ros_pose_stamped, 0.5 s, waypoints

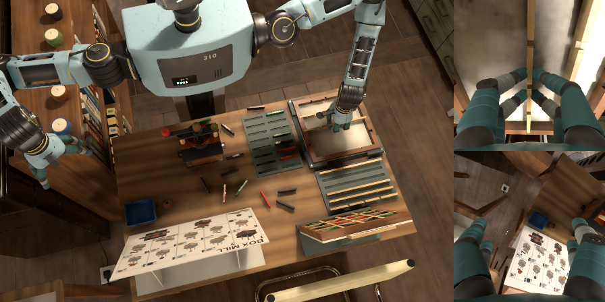R 285 -394 353, 0 0 -100, -50 87 0, 112, tips 19 -66 131, 19 66 131, -19 66 131, -19 -66 131. L 217 455 21, 1 4 -100, -100 -1 -1, 0, tips 19 8 130, 19 -8 130, -19 -8 131, -19 8 131. Base. Camera 686 -37 1232, -35 6 -93, 23 97 -2
right_pose: {position: {x: 0.2849, y: -0.3940, z: 0.3533}, orientation: {x: -0.257, y: 0.966, z: 0.000, w: 0.000}}
right_gripper: {position: 0.1117}
right_thumb: {thumb_x: 0.0186, thumb_y: -0.0659, thumb_z: 0.1311}
right_index: {index_x: 0.0186, index_y: 0.0657, index_z: 0.1312}
right_middle: {middle_x: -0.0186, middle_y: 0.0657, middle_z: 0.1312}
right_ring: {ring_x: -0.0186, ring_y: -0.0657, ring_z: 0.1312}
left_pose: {position: {x: 0.2173, y: 0.4552, z: 0.0209}, orientation: {x: -0.709, y: 0.705, z: 0.013, w: 0.017}}
left_gripper: {position: 0.0000}
left_thumb: {thumb_x: 0.0186, thumb_y: 0.0082, thumb_z: 0.1303}
left_index: {index_x: 0.0186, index_y: -0.0077, index_z: 0.1302}
left_middle: {middle_x: -0.0186, middle_y: -0.0080, middle_z: 0.1306}
left_ring: {ring_x: -0.0186, ring_y: 0.0079, ring_z: 0.1306}
base: {forward: 0.0000, left: 0.0000, turn_left: 0.000}

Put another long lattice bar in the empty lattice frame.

right_pose: {position: {x: 0.2854, y: -0.3933, z: 0.3536}, orientation: {x: -0.257, y: 0.966, z: 0.000, w: 0.000}}
left_pose: {position: {x: 0.2172, y: 0.4564, z: 0.0158}, orientation: {x: -0.708, y: 0.705, z: 0.024, w: 0.030}}
left_thumb: {thumb_x: 0.0187, thumb_y: -0.0183, thumb_z: 0.1148}
left_index: {index_x: 0.0186, index_y: 0.0328, index_z: 0.0942}
left_middle: {middle_x: -0.0186, middle_y: 0.0329, middle_z: 0.0933}
left_ring: {ring_x: -0.0186, ring_y: -0.0331, ring_z: 0.0947}
base: {forward: 0.0002, left: -0.0001, turn_left: 0.000}
